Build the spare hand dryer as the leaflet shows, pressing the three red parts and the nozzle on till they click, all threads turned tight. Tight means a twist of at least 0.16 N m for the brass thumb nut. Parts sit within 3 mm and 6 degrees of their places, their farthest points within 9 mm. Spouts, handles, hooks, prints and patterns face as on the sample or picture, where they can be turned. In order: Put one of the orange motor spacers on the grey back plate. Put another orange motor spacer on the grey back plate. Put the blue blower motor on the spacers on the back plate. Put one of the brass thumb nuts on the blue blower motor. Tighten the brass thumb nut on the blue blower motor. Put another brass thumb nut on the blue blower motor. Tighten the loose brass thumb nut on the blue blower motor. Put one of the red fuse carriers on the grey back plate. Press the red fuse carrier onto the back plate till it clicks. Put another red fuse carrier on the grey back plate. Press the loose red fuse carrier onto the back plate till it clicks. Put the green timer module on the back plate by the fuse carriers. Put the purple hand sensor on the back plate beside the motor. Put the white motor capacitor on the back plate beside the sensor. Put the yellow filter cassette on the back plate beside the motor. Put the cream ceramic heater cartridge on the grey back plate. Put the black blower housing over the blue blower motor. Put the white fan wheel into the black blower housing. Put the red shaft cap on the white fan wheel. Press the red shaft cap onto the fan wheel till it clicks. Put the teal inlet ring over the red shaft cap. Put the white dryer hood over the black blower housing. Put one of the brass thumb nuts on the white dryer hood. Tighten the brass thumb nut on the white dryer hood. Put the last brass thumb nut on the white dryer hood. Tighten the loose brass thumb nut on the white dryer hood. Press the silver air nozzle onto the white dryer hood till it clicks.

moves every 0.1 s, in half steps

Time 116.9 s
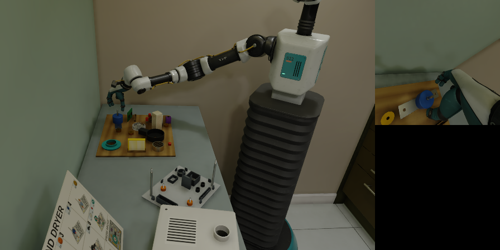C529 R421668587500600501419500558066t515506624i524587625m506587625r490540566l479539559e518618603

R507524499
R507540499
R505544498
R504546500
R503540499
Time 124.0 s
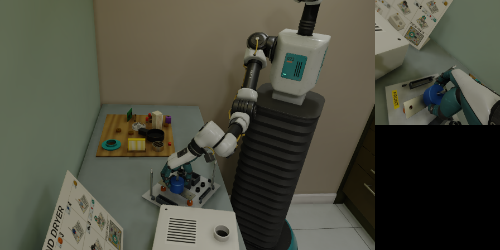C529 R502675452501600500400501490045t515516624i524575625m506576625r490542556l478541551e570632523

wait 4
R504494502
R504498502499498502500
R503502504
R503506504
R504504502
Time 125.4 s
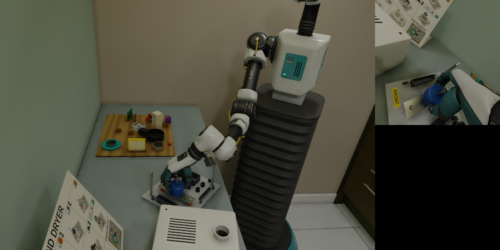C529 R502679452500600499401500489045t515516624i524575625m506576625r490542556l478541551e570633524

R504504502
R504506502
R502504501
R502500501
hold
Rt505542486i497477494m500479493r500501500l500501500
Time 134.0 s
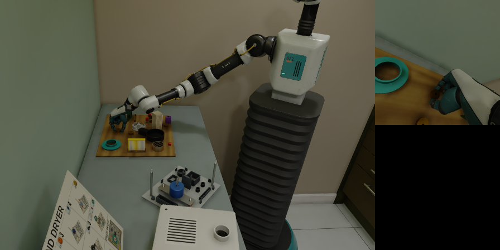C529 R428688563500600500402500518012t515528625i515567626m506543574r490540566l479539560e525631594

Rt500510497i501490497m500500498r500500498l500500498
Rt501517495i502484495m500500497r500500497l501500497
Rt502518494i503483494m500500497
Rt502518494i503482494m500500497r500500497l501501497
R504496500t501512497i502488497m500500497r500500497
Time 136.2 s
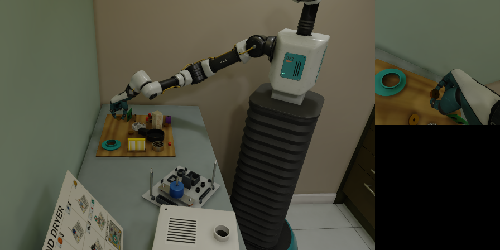C529 R431668560500600500401499513011t516530624i515566626m506545563r490543556l478542551e522622604

R579454435500474500500t501512496i502487496
R590482425498470499500t501514496i502485496
R596502417498468499500t501516495i502484495
R593506415500466500500t501518494i503483494
R586506410500462500500t501515496i503485496
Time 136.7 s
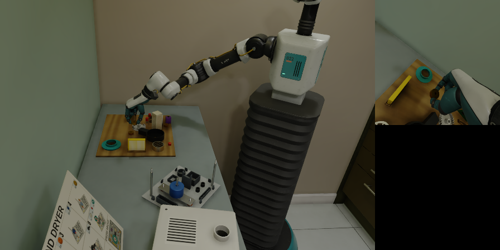C529 R452665541499600500401499487009t516530624i515565625m506545563r490543556l478542551e525623611

R580504405500460500500t500509498i501491498
R573504400498460499500t500507498i501493498
R571506394498458499500
R567504394500458500500
R567504394500458500500
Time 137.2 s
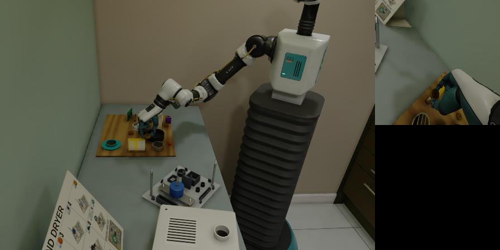C529 R470667516499600500412499453011t516529624i515565625m506545563r490543556l478542551e535641594

R564504395500460500500
R561504394500460500500
R553504390498462499500
R546504387497462501500
R538504385499466502500
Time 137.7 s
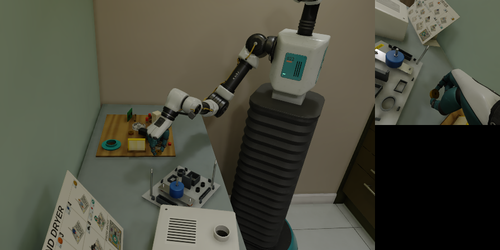C529 R483669489499600499432499427011t516529624i515565625m506545563r490543556l478542551e547648568

R534504384499468502500t500509498i501492498
R531504391500474500500t500511497i501490497
R527510404498478499500t501513497i502488497
R522520424497484501500t501514496i502486496
R516532448499488502500t502516495i503484495
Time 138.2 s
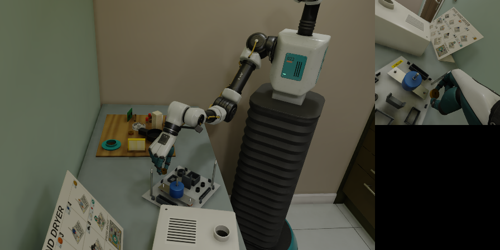C529 R489673464499600498448498415010t515530624i515565625m506545563r490543556l478542551e553642545

R511538472t502517495i503482495
R506534487t501515495i502484495
R504520497t501513496i502486496
Rt501507498i501492498
Ri501493498
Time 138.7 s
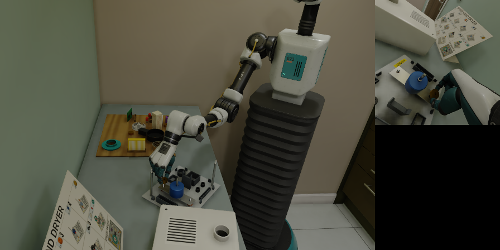C529 R490679462499600499449498414010t515530624i515565625m506545563r490543556l478542551e554642542

hold
hold
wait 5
R502498501
R502502501501500503500
R502504501t500507498
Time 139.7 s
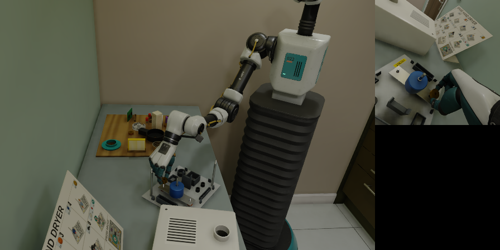C529 R490679462499600499449498414010t516530624i515566625m506545563r490543556l478542551e554642542

R503506499
R502506501
R502506501
R504506502
R504506502
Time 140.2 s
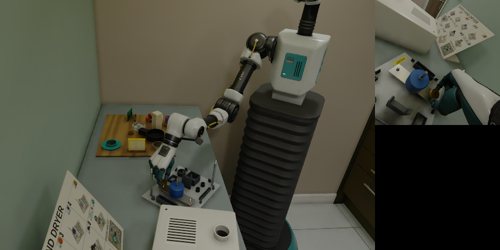C529 R490682462498600499449498414010t515529624i515565625m506545563r490543556l478542551e555642543

R504506500
R502506501
R502504501
Rt501508499i502491498
Rt500507499i501492498
Rt501508499
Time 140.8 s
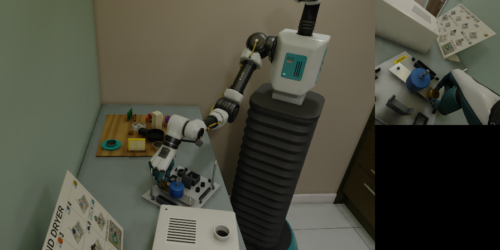C529 R489683462498600499449498414010t515530624i515565625m506545563r490543556l478542551e555642543

Rt501510497i502489497
Rt501509498i502491498
R504500500t500503499i500497499
R507502499501500498500t500499500i500501500
Rt500497500i500503500
R508502497502500496500t500495500i500505500
R514500493t501491500i500507500m500499505r500499502l500500502
R521496492m500500506r500498506l501498505
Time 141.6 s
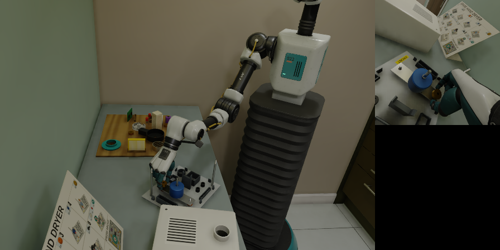C529 R491685461500600500449500414018t515524624i515571625m506544564r490543556l478542551e555642542

R529496498t500496500i500502500m500500506r500499505l501497505
R534494507t500499500m500500506r500499503l500499504
R523496517m500499505r500498503l500500503
R506496520r500498503
R490498513m500500502r500499503
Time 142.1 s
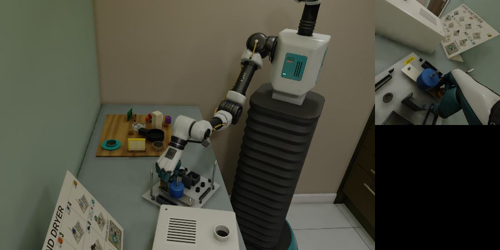C529 R496684463500600500449500414023t515520624i515574625m506543573r490539563l478540558e559645544

R483496503l500500501
R479496501r500501502
R478496505
R481498513i499498500l501499501
R483496517
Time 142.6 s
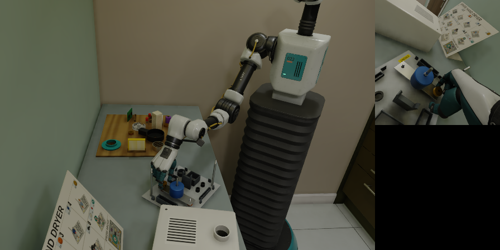C529 R491684463500600500449500414024t515520624i515576625m506544574r490540566l478540559e555643544

R491496520i499496500
R497496521
R502496523i500495500
R507496523i501494500
R502496519
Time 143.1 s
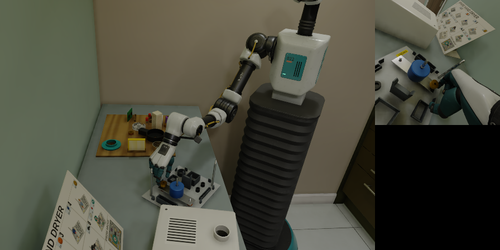C529 R489684469500600500449500414024t515520624i514575626m506544574r490540566l479539559e554645549

R492498512
R485496489i501496499
R486496463i500501499
R506494450i500503500
R528496454
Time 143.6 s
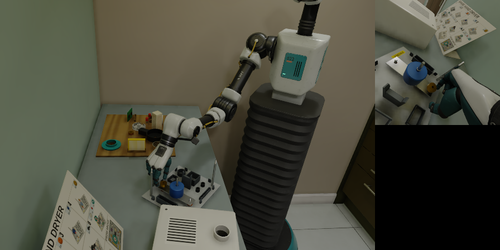C529 R487684464500600500449500414022t515520624i515572625m506544574r490540566l479539559e553642544

R548496474
R553494496
R537496515
R512498521
R490498513
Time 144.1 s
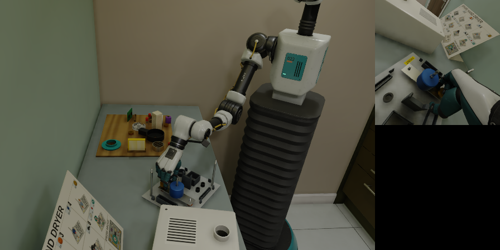C529 R496684463500600500449500414023t515520624i515573626m506544574r490540566l479539559e559645544

R481498502
R478496501
R477496507
R481496513
R485496517i499497499
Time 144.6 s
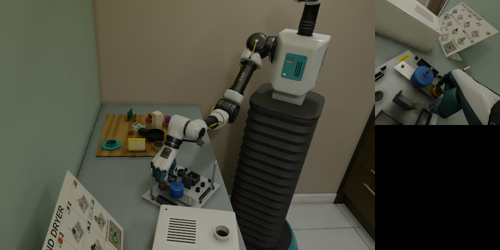C529 R491684464500600500449500414024t515520624i515576626m506544574r490540566l479539559e555643544

R491496520
R497496521
R502496523i500495499
R507496523i500495500
R502496519i501495500
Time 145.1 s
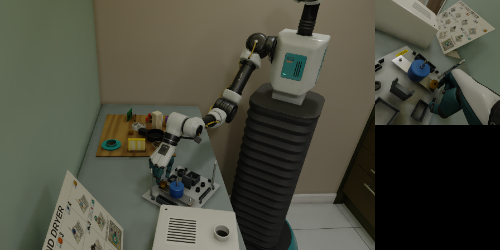C529 R489684469500600500449500414024t515520624i514574625m506544574r490540566l479539559e554645549

R493496510i501495500
R485496489
R486496463i500501500
R506496450
R526496453i500503500
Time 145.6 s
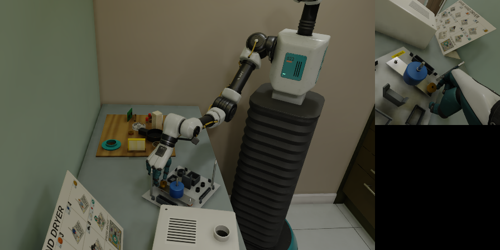C529 R487684464500600500449500414022t515520624i515572625m506544574r490540566l479539559e553642544

R529496472
hold
hold
hold
hold
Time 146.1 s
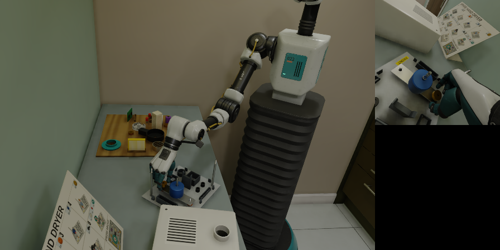C529 R491684461500600500449500414023t515520624i515573625m506544574r490540566l479539559e555641541

hold
R523494502
R541492506
R535494514
R511496518
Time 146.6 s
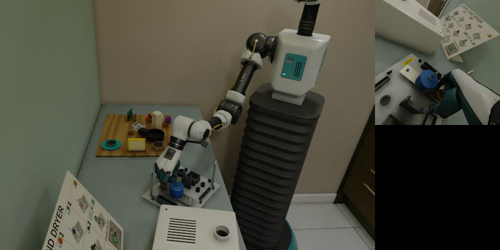C529 R496684462500600500449500414023t515520624i515573625m506544574r490540566l479539559e559644543

R490498511
R481498502
R478496501502500501500
R480496506
R483496512i499498500
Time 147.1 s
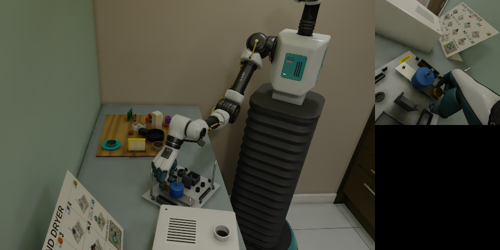C529 R492684463500600500449500414024t515520624i515575625m506544574r490540566l479539559e556643544

R485496517
R491496520
R497496521i500496500
R503496521
R508496521
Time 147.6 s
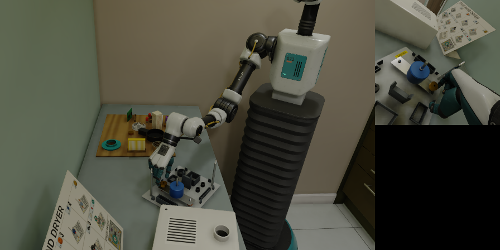C529 R489684467500600500449500414024t515520624i514575626m506544574r490540566l479539559e554644547

R502496519i501495500
R491496509
R484496486
R489496462i500501499
R508496449i500502500
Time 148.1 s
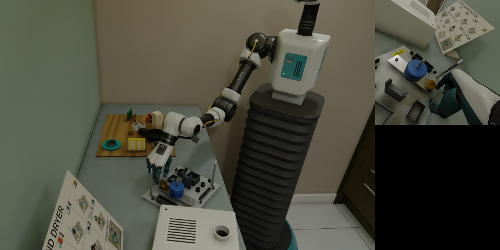C529 R487684467500600500449500414022t515520624i515571625m506544574r490540566l479539559e552643546

R530496454
R549496476
R553496500i500501500
R534496516
R509496519
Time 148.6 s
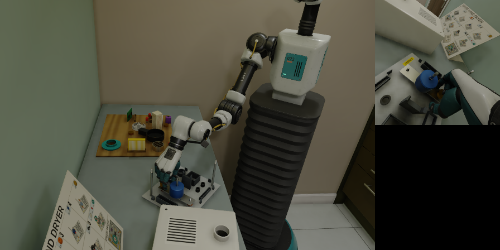C529 R496684462500600500449500414023t515520624i515573626m506544574r490540566l479539559e559644543

R490496513
R483498503
R479498501i499499500
R478498505
R482496511
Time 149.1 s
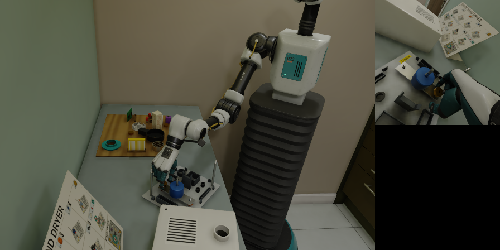C529 R492684463500600500449500414024t515520624i515575626m506544574r490540566l479539559e556643544

R485496517
R492496521i499497499
R497496521
R503496521i500496499
R508496521
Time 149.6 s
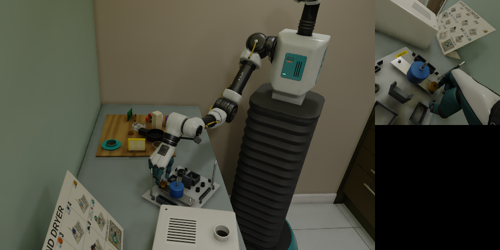C529 R489684467500600500449500414024t515520624i514575625m506544574r490540566l479539559e554644547

R500496518i501496499
R491496509i501496500
R484496486
R488496464i500501500
R506496454i500502500
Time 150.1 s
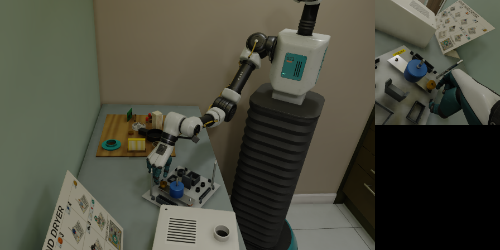C529 R487684467500600500449500414022t515520624i515571625m506544574r490540566l479539559e552643546

R525496461
R526496477
hold
hold
hold
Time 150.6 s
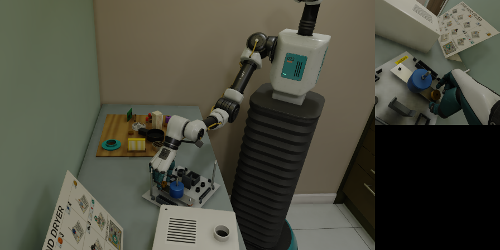C529 R490684461500600500449500414023t515520624i515573625m506544574r490540566l479539559e555641541

hold
hold
hold
hold
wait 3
R512496497
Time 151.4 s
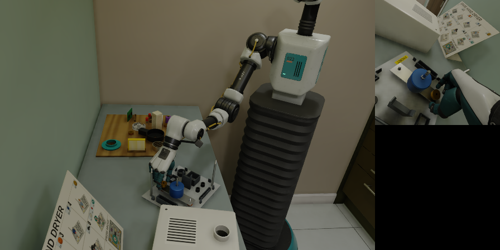C529 R490684461500600500449500414023t515520624i515573625m506544574r490540566l479539559e555641541

R523496493
R532496497
R533496509
R521496516
R504496520
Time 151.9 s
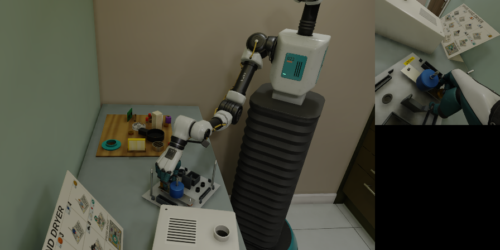C529 R496684462499600500449500414023t515520624i515573625m506544574r490540566l479539559e559644543

R490496513
R485498504
R479498501
R477498507
R481496513i499498500
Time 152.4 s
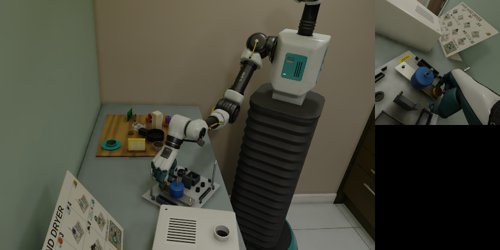C529 R491684463500600500449500414024t515520624i515575625m506544574r490540566l479539559e556643544

R485496517500500500500
R491496520
R497496521i500496500
R503496521i500495500
R508496521
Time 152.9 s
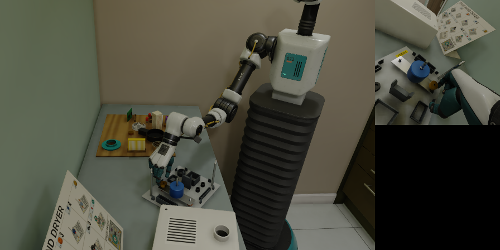C529 R489684468500600500449500414024t515520624i514575626m506544574r490540566l479539559e554644547

R500496518i500494500
R491496509i501495500
R486498487
R489496462i500501500
R508496451i500503499
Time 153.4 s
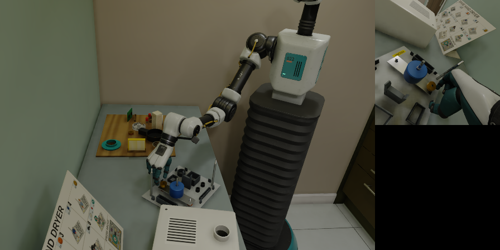C529 R487684465500600500449500414022t515520624i515571626m506544574r490540566l479539559e552643546

R530494454
R549496476i500502500
R552494498
R533498515
R509496519
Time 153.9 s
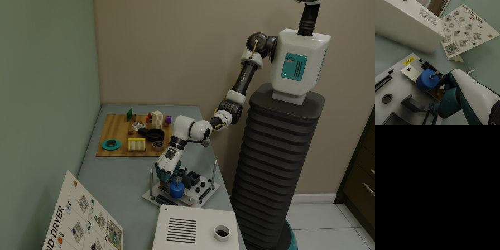C529 R496684462500600500449500414023t515520624i515574625m506544574r490540566l479539559e559644543

R490496513
R483498503
R479498501
R480498506i499498499
R481496513
